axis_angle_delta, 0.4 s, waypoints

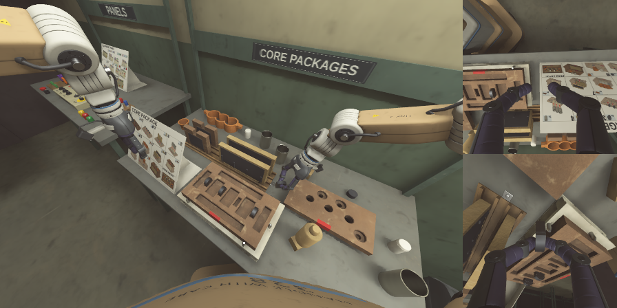R 414 -236 152, 2 33 -94, -100 8 0, 7, tips 0 -12 145, 0 12 146. L 458 264 328, 0 0 -100, 64 77 0, 24, tips 0 21 146, 0 -20 146. Base. Camera 98 -7 688, 67 -5 -74, -8 -100 0

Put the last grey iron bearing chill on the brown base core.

right position: -2.0 9.7 1.1; rotation: 0.01 0.01 1.00 28.8; gripper: 0.0; thumb: 0.0 2.6 -1.6; index: 0.0 -3.9 -2.6
left position: 0.0 0.0 0.0; thumb: 0.0 0.1 0.0; index: 0.0 -0.1 0.0
base: 0.0 0.0 0.0
